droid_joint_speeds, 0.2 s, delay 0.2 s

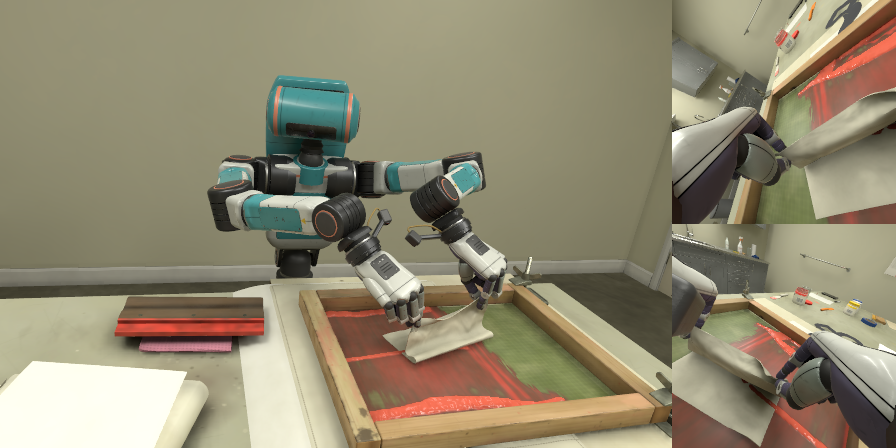R joints 105 11 -75 48 89 -55 20, 777 51 70, -3 39 -92, 93 35 12, 0, tips 13 44 121, 18 55 121, 7 33 70, -8 28 64, -17 31 56. L joints 123 27 -106 73 64 -88 71, 730 215 68, -1 24 -97, -86 -50 -11, 0, tips 9 -44 121, 19 -47 118, 6 -33 71, -8 -29 64, -17 -31 57. Torso joints 209. Camera 1465 -304 504, -90 26 -34, 25 96 10

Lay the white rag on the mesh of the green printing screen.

[-0.08, 0.02, 0.00, 0.06, 0.00, -0.03, -0.01, 0.99, 0.000, 0.000, 0.000, 0.000, 0.000, 0.000, 0.000, 0.000, 0.000, 0.000, 0.000, 0.000, 0.000, 0.000, 0.000, -0.07, 0.04, 0.02, 0.07, 0.04, -0.05, 0.05, 0.99, 0.000, 0.000, 0.000, 0.000, 0.000, 0.000, 0.000, 0.000, 0.000, 0.000, 0.000, 0.000, 0.000, 0.000, 0.000, 0.000]
